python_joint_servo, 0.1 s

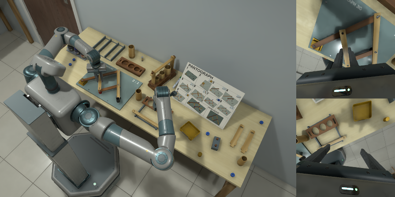R joints 99 87 -82 129 -79 103 -106, 389 -463 204, 0 0 -100, -50 -87 0, 128. L joints 79 34 -85 133 83 -96 -40, 427 112 72, 0 0 -100, 67 -74 0, 21. Torso joints 633. Base. Camera -244 -871 1534, 44 34 -83, 62 -78 0
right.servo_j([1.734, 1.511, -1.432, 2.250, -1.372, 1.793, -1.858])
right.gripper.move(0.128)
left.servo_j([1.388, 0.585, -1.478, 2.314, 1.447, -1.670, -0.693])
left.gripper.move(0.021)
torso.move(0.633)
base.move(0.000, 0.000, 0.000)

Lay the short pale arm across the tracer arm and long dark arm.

left.servo_j([1.381, 0.590, -1.480, 2.316, 1.441, -1.665, -0.696])
left.gripper.move(0.000)
